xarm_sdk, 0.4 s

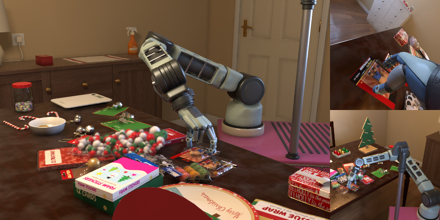R 448 600 23, 0 0 -100, -81 58 0, 60, tips 13 4 104, 20 76 105, 5 76 105, -8 35 48, -18 34 44. Camera 441 1573 387, 10 -96 -26, -99 -11 1
arm.set_servo_cartesian([447.6, 600.1, 22.9, 179.9, -0.3, -125.7])
arm.set_gripper_position(628)
arm.move_thumb(13.4, 3.8, 104.4)
arm.move_index(19.8, 75.9, 105.1)
arm.move_middle(5.4, 75.8, 105.1)
arm.move_ring(-8.2, 35.0, 48.2)
arm.move_little(-18.2, 34.4, 43.9)

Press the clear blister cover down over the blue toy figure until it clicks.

arm.set_servo_cartesian([447.3, 600.4, 20.3, 179.9, -0.2, -125.7])
arm.set_gripper_position(652)
arm.move_thumb(13.3, 1.9, 104.4)
arm.move_index(19.9, 77.5, 105.0)
arm.move_middle(5.4, 77.4, 105.1)
arm.move_ring(-8.2, 35.1, 47.9)
arm.move_little(-18.0, 34.5, 44.0)
